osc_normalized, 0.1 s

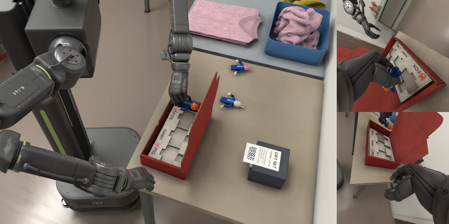R 261 -458 889, -6 3 -100, 87 48 -4, 34, tips 13 16 104, 18 62 105, 3 62 105, -11 63 102, -23 64 91. L 407 -142 895, 25 -11 -96, 40 91 0, 12, tips 13 -22 104, 13 -56 105, 5 -38 52, -9 -36 47, -18 -35 43. Base. Camera 343 -871 1760, 2 62 -79, 100 -3 0

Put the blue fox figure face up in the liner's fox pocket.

[0.000, 0.000, 0.000, 0.000, 0.000, 0.000, 0.16, 0.000, 0.000, 0.000, 0.000, 0.000, 0.000, 0.000, 0.000, 0.000, 0.000, 0.000, 0.000, 0.000, 0.000, 0.000, 0.020, -0.011, -0.102, 0.001, 0.014, -0.002, 1.00, 0.000, 0.000, 0.000, 0.000, 0.000, 0.000, 0.000, 0.000, 0.000, 0.000, 0.000, 0.000, 0.000, 0.000, 0.000, 0.000, 0.000, 0.000]
